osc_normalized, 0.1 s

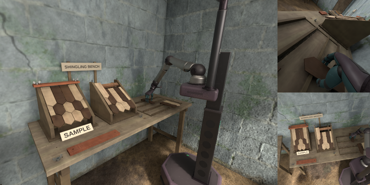R 576 -147 787, 0 1 -100, 18 98 1, 53, tips 15 13 124, 23 81 125, 6 81 125, -10 40 61, -21 40 55. Base. Camera -170 1168 1264, 55 -80 -25, -82 -57 4

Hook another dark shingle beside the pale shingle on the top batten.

[0.002, 0.006, 0.038, 0.000, 0.000, 0.000, 0.21, 0.000, 0.000, 0.000, 0.000, 0.000, 0.000, 0.000, 0.000, 0.000, 0.000, 0.000, 0.000, -0.003, 0.004, -0.010, 0.000, 0.000, 0.000]
